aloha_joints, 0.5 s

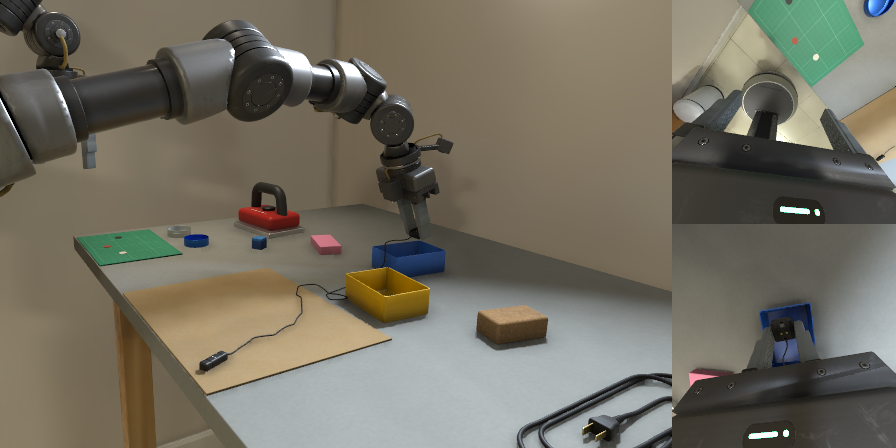R joints -67 146 25 36 -52 39 142, 684 -633 923, 27 -20 -94, -60 -80 0, 29. L joints 149 -12 -132 94 -27 53 -155, 455 -41 1033, 0 0 -100, 0 -100 0, 110. Torso joints 599. Camera -254 -838 1153, 91 35 -23, 37 -93 3
[2.595, -0.206, -2.296, 1.641, -0.473, 0.930, -2.702, 1.00, -1.176, 2.556, 0.430, 0.635, -0.901, 0.672, 2.481, 0.26, 0.599]

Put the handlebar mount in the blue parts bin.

[2.593, -0.206, -2.297, 1.640, -0.473, 0.929, -2.702, 1.00, -1.172, 2.557, 0.247, 0.760, -0.639, 0.682, 2.715, 0.21, 0.600]
